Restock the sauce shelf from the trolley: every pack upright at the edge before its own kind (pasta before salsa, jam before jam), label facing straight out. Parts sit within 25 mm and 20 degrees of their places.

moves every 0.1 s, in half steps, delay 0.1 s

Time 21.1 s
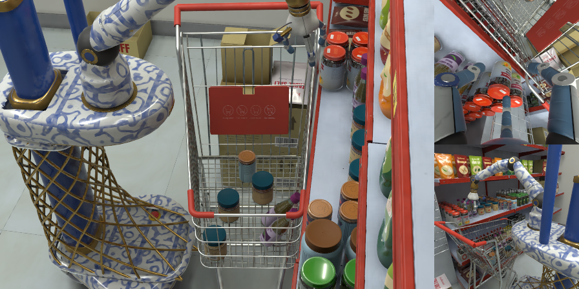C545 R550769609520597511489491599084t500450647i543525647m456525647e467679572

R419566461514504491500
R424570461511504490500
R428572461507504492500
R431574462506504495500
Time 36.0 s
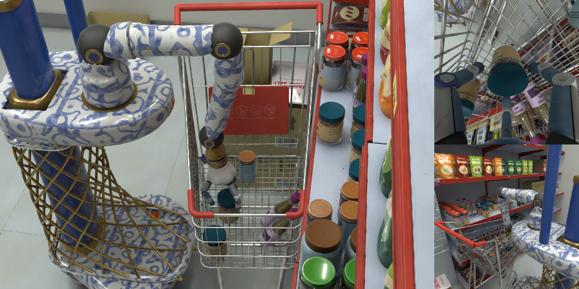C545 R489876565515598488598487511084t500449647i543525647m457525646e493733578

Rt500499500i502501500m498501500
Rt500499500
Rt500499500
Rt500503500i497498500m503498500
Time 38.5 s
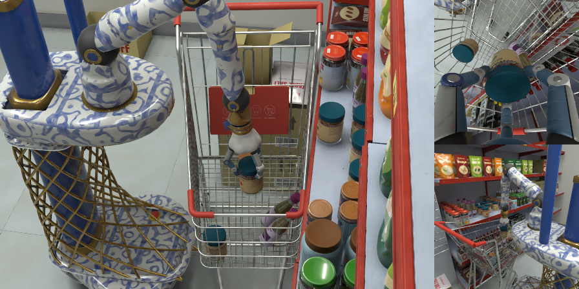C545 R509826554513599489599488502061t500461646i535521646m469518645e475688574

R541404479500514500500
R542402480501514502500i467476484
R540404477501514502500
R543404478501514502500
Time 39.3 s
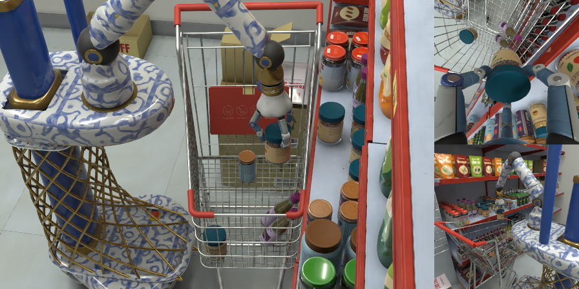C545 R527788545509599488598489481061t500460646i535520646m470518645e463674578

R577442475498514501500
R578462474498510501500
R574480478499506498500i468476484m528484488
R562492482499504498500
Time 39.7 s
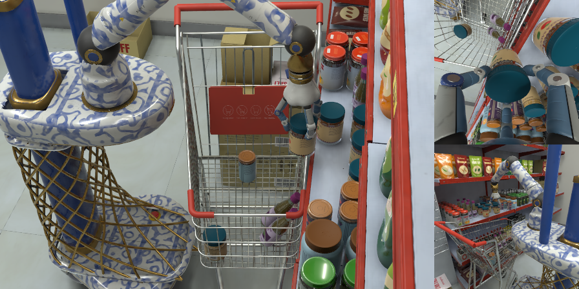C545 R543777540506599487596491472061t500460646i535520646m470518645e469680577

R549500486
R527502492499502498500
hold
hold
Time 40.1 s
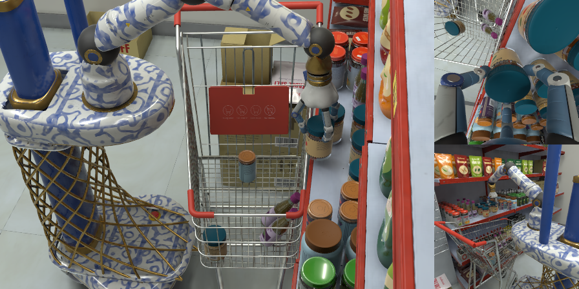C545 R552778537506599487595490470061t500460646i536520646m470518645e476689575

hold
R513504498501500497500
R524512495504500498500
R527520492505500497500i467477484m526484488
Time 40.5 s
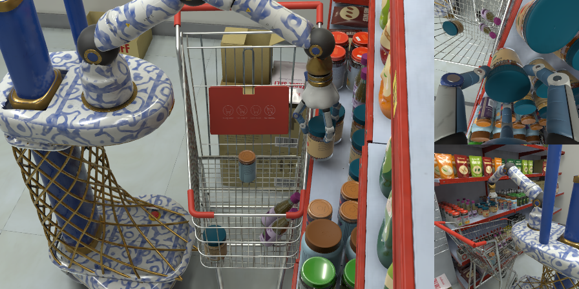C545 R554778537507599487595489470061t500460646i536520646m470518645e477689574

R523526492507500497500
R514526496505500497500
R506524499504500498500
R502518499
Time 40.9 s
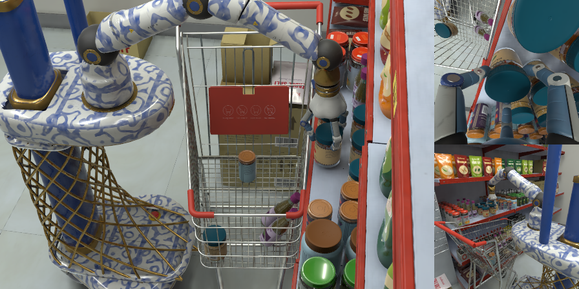C545 R558785536508599492595490470061t500460646i536520646m470518645e481697570

R499514498
hold
hold
R500506500t500514497i482487495m514492496
Rt500499500i499500500m501500500
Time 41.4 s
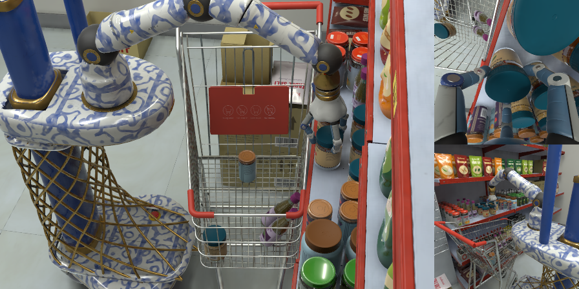C545 R558786536509599492595489470061t500461646i536520646m470518645e481698570

Ri501500500m499500500
R497504499t500498500i501500500m499500500
Rt500498500i501500500m499500500
Rt500498500i501500500m498501500
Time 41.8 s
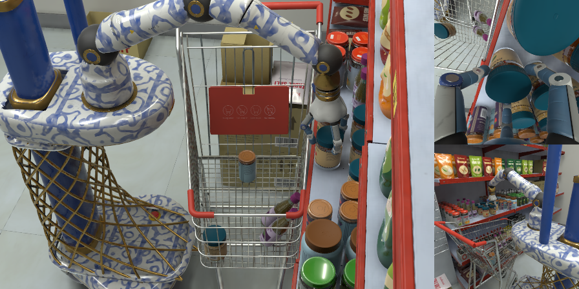C545 R558787536508599492595489470066t500458646i538522647m468519646e481698570

R500498500t500492500i506503500m489506500
R500496500i508505500m488506501
R499484503i506504500
R497470504i502501500m496502501
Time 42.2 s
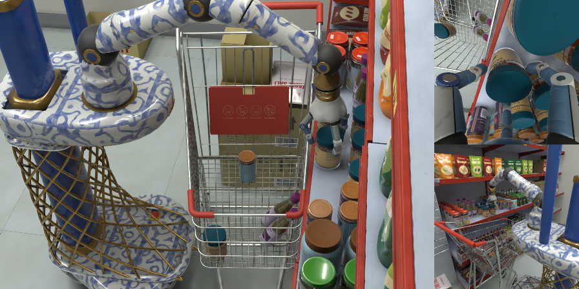C545 R558786536509599492595489470080t500452646i543524647m460524646e481698570

R495458504i499500500m499500500
R494452505
R488456508
R481462511i499499500
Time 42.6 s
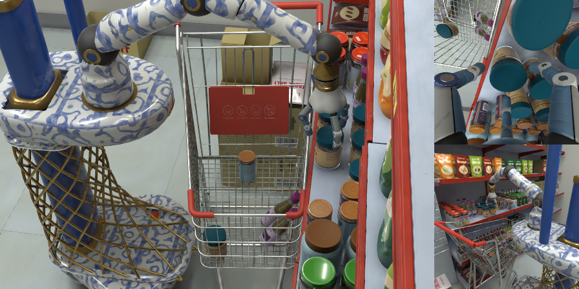C545 R557777537509599492595489470086t500450646i545526647m456525647e478692571

R463476515t500499501e473456522
R445490519500504500500
R426510522501508497500
R413528521501512497500
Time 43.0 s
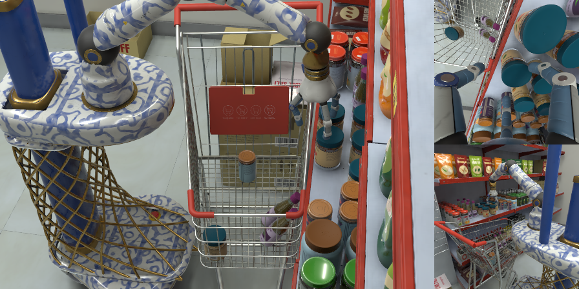C545 R550773540509599491594489469086t500449647i544525647m456525647e472684575

R406542516501518497500
R405550510501522497500
R404554503501524497500
R406556498501524497500
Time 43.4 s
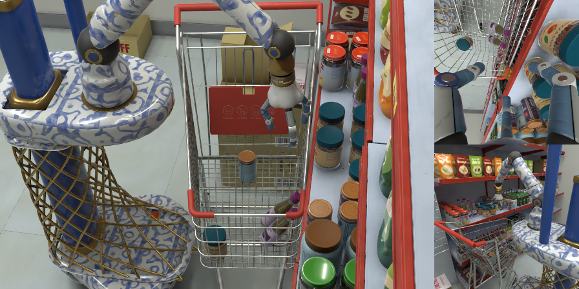C545 R530781543512599490589485457086t500449647i544525647m456525647e462673579

R409560494503524496500
R412564493503524496500
R421570491502524499500
R430580489503524501500
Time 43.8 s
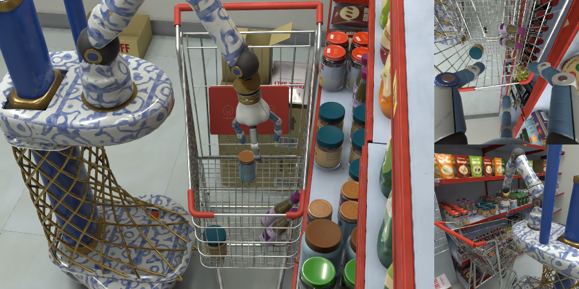C545 R510794542513599489579483441085t500449647i544525647m456525647e457670577

R442588485499524507500
R449592486496524515500
R457596489494526520500
R463600487491526522500
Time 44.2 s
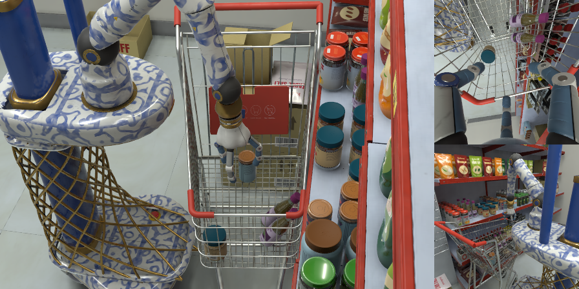C545 R497813539505599487568487428085t500449647i544525647m456525647e466678573

R469602486489526523500
R472600487487526524500
R476602487486524522500
R481600487485518520500
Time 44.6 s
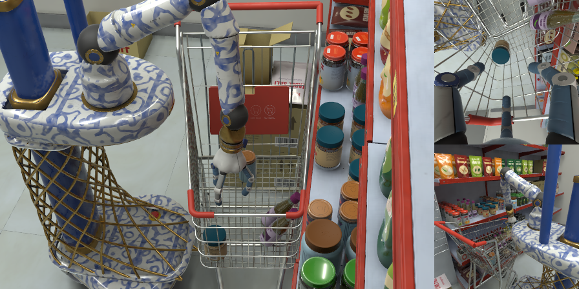C545 R488836536485597481554492416085t500449647i544525647m456525647e484700579

R483592488489512519500
R485580492492508515500
R488566493493504508500
R492550493497500504500
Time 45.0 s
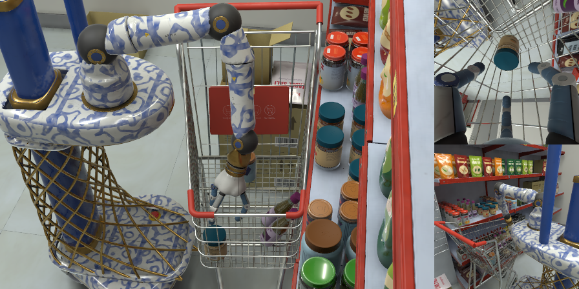C545 R484856533468592475546492411085t500449647i544525647m456525647e493726586

R496526497
R497508499
R500500500499500498500
hold
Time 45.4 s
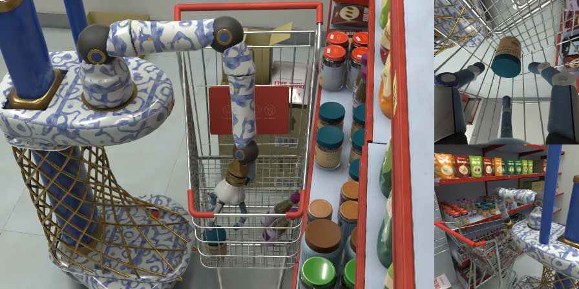C545 R482863532467591474546492411085t500449647i544525647m456525647e493733586

R500502500
R494514496
R488528493
R484542490
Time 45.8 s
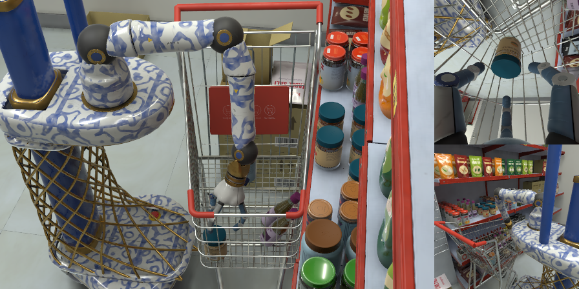C545 R482865532467591474545491411085t500449647i544525647m456525647e493736585

R482548491
R485550492
R491546495
R496538497
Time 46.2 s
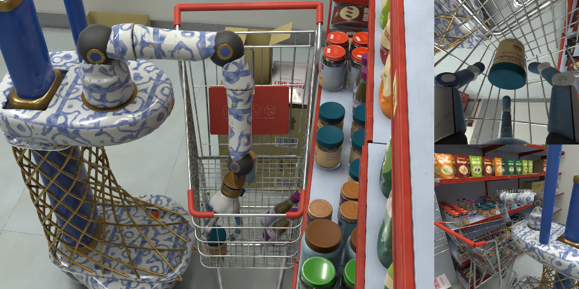C545 R478875530467591474545491411085t500449647i544525647m456525647e493745582

R499528498
R500514500
hold
hold
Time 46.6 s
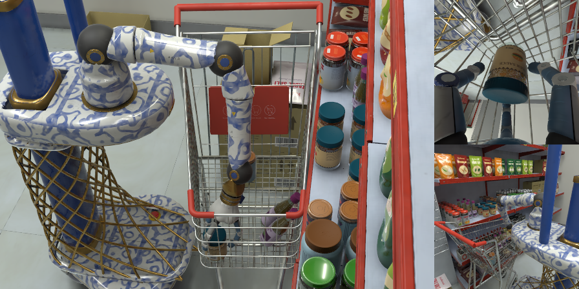C545 R478880530467591474545491411085t500449647i544525647m456525647e493749581

hold
Rt500505500i495497500m505497500
Rt500511500i490495500m510495500
Rt500512500i490494500m510494500
Rt500512500i489494500m510494500
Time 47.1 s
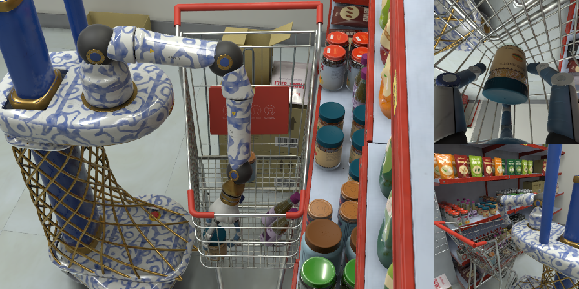C545 R478880530467591474545491411077t500454647i540523647m460523647e493749581

Rt500506500i499500500m501500500
Rt500511497i486492496m514492496
Rt500521493i473484490m527485490
Rt500528489i463478483m536479483
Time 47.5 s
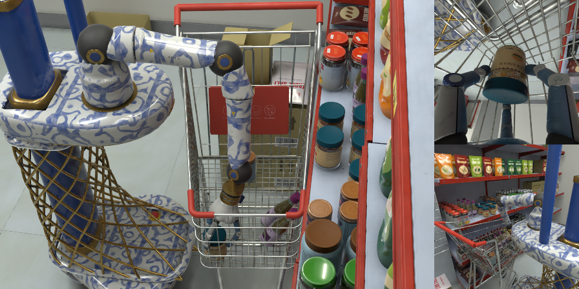C545 R478880530467591474546491411067t500460647i537522647m464521647e493749581

R503492501m534480484
R508480503m532481486
R518460505498496501500m530483487
R526438508501490502500
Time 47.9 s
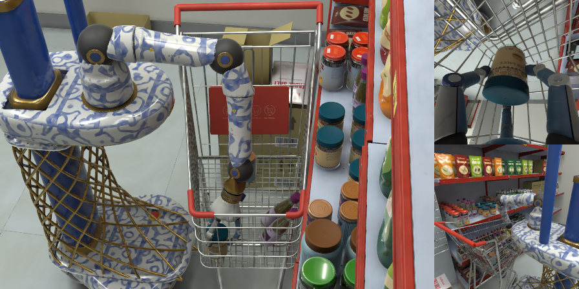C545 R479878530467591474546491412064t500461646i536522647m467519645e493747581

R532422511501482502500
R536416512501472502500
R535418512501466502500
R529428510502464504500
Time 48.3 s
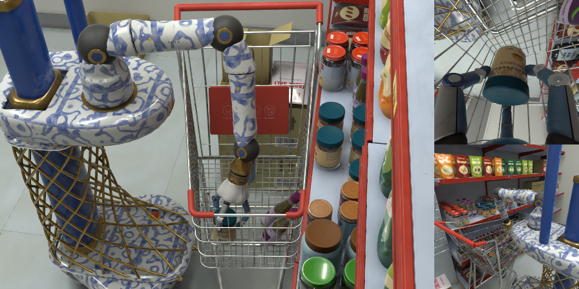C545 R487861532472591469560492421064t500461646i537522647m467520645e493733587

R528434509502462504500
R528438507502462504500
R526438508502464504500
R525438506501464502500i465477483
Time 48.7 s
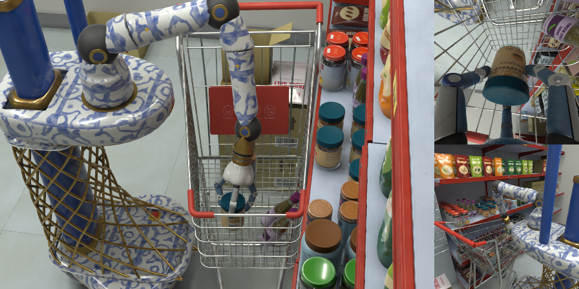C545 R493847534479591464580495441064t500462646i537522647m467520645e491719593

R526438508503462501500
R526438508504462503500
R527440505502464504500
R527440505501464502500
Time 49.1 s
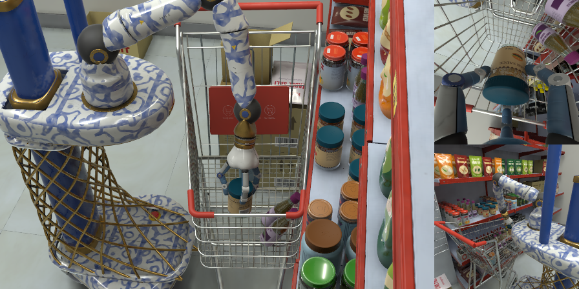C545 R499834535489592461594497466064t500461646i537521647m467520645e487706595

R527438505501462502500
R526436503501462502500
R528438502503464501500
R527438501503464501500
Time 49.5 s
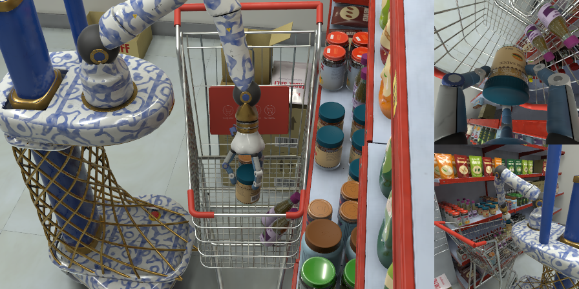C545 R506820536499592461600498494064t500461646i537521647m467520645e481694595

R527438501503462501500
R527438501503462501500
R528440498504464500500
R528440498504464498500
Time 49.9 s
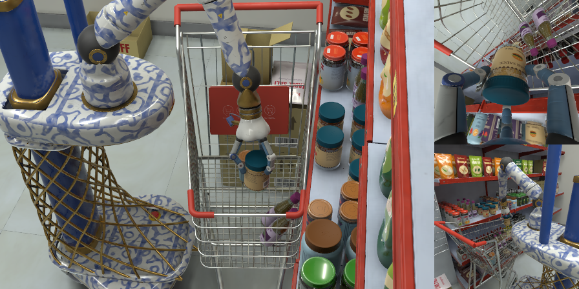C545 R512807536509593464597499522064t500461646i537521647m467520645e472682590

R529438495504462498500
R528438493504462498500m530484487
R531440485504464498500
R533442480502462499500
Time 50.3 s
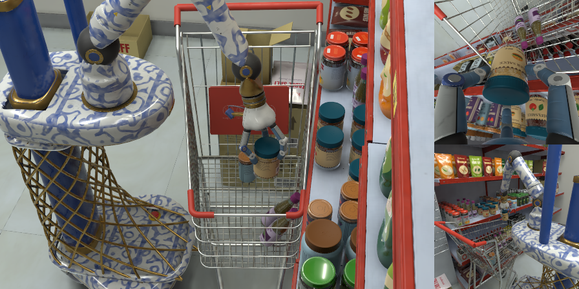C545 R520793535521594472586497551064t500461646i537521647m468520645e460671577

R533446476502462499500
R535450472504462498500
R537454467504462498500
R542460462503462496500
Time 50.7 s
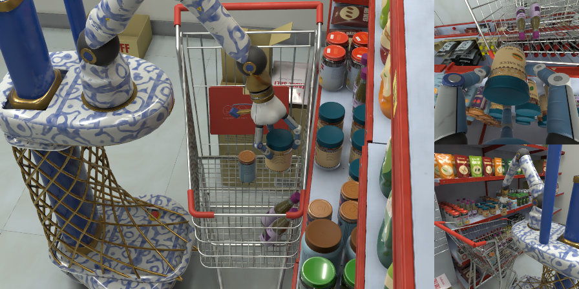C545 R527783530527594480570495571064t500461646i537521647m468520645e454669568

R546468463503462496500
R548476462503464496500
R550486461501466497500
R552496460501468497500m529484488
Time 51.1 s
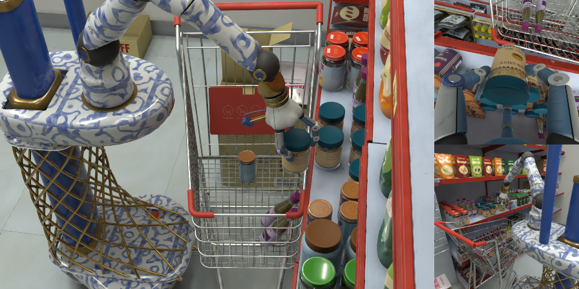C545 R537777522533594490548493588064t500461646i537521647m468520645e451673555

R549506463502474499500
R545510468500480500500
R530508479499488498500
R513504490
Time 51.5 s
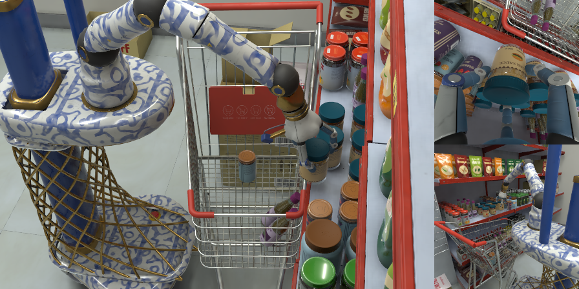C545 R547779515534594497531492595064t500462646i537521647m468520645e456683544

R501498497
hold
hold
hold
Rt501527490m528484489
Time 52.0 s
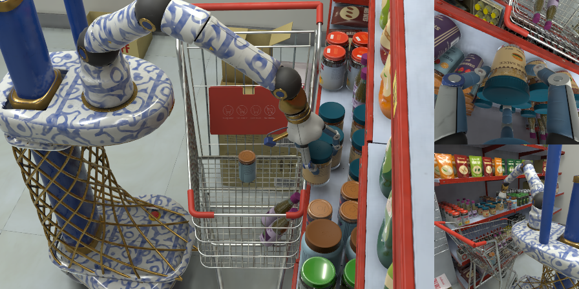C545 R548779514535594497530492595064t500462646i537521647m468520645e457685543

R499496503
hold
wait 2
R510504493
R522510485501498502500
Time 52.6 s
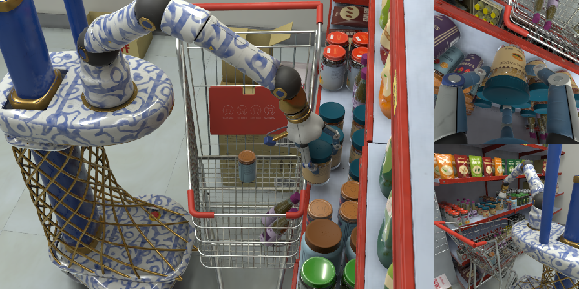C545 R548779514535594497530492595064t500462646i537521647m468520645e457685543

R525520482503496501500
R521526483
R513528490502498499500
R506524495t501527490i464477482m527484490
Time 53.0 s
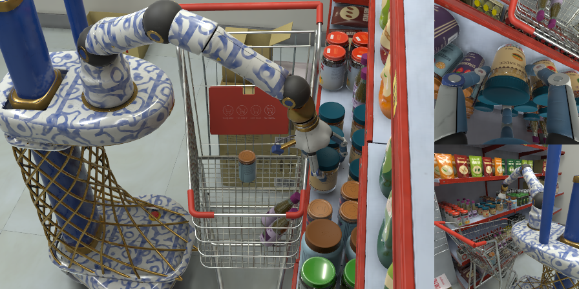C545 R553784511534594499529491595064t500462646i537521647m468520645e461692540

R503520496
R500514500
R498506501
hold
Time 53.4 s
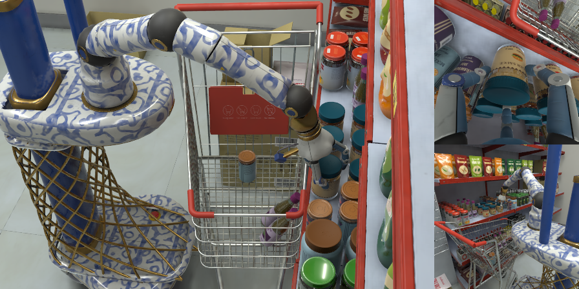C545 R554789510535594499528490596064t500462646i537522647m467520646e463695539

hold
Rt501514497i480487494m515492497
Rt500499500i500499500m501500500
Ri501500500m499500500
R500500500t500499500i501500500m499500500
Rt500499500i501500500m499500500
Rt500498500i502501500m499501500
Rt500490500i507504500m492504500
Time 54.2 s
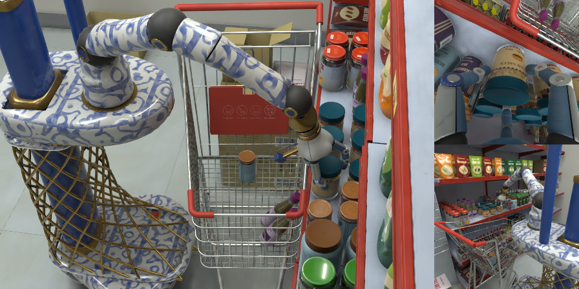C545 R553789510534594499528490596069t500459646i539523647m464521646e463695539

R498496501t500489500i508504500m491505500
R498484501t500492500i505502500m493504500
R496470500t500498500i501499500
R493456499m499500500
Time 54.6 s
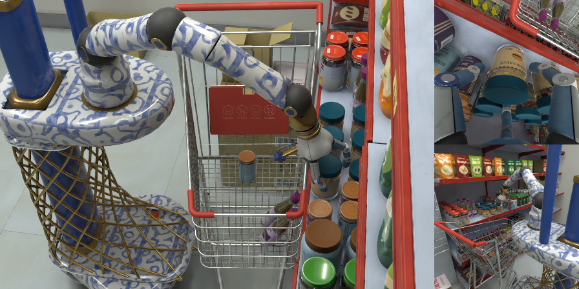C545 R553787510535594499528490596086t500449646i545527647m457525646e462695539

R493446499
R494446501
R492454502
R484464508
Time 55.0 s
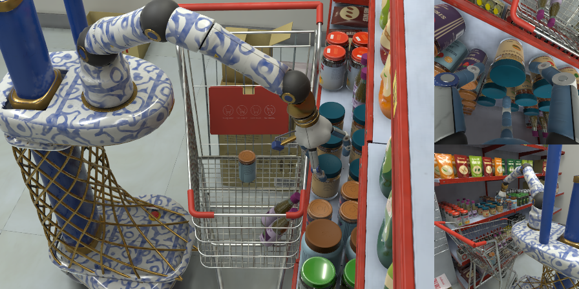C545 R552777510535594499528490596086t500450646i545525647m456525646e459689540

R472474515e478464519
R456492529498500501500e472456524
R445508537
R435528544497496504500
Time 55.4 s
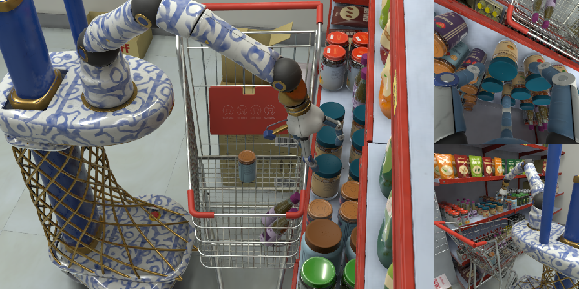C545 R546772514535594499528491596086t500450646i545525647m456525646e454682544

R429546547495494504500
R431560546495492504500
R436570543496492506500
R444576540497492508500
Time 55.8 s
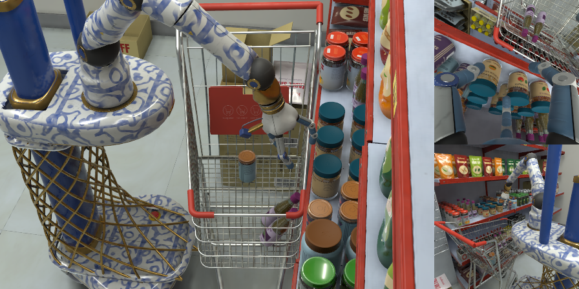C545 R531781523533594497525495597086t500450646i545525647m456525646e447674548

R452582538497492508500
R460588532499492507500
R466592527500492504500
R475594523500490504500
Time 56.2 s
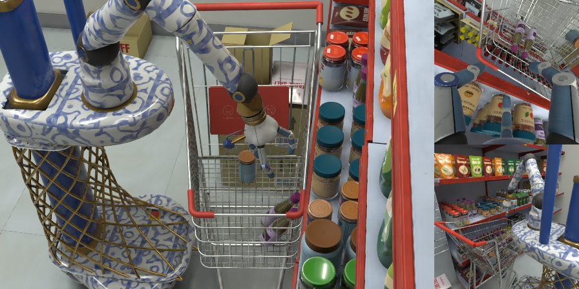C545 R520799532529596497519498598086t500450646i545525647m456525646e451676549

R484598518502490504500
R491600513501492502500
R495600509503492501500
R502600510502492499500
